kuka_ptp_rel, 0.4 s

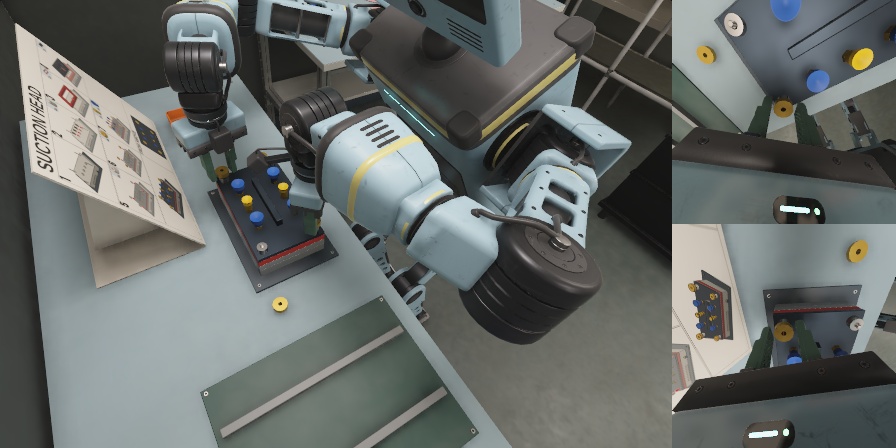R joints 137 24 -90 89 -78 96 -35, 540 -95 90, 0 -1 -100, -98 -18 0, 32. L joints 143 30 -93 112 108 -90 40, 439 94 89, 0 1 -100, -67 -74 -1, 32. Torso joints 306. Base. Camera 627 440 589, -34 -50 -79, -86 50 6

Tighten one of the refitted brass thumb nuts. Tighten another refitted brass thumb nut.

R: PTP_REL {A1 -1.67, A2 0.00, A3 2.43, A4 0.08, A5 -1.48, A6 1.67, A7 -47.33}
L: PTP_REL {A1 4.82, A2 -0.51, A3 -5.47, A4 0.02, A5 2.72, A6 4.11, A7 46.46}
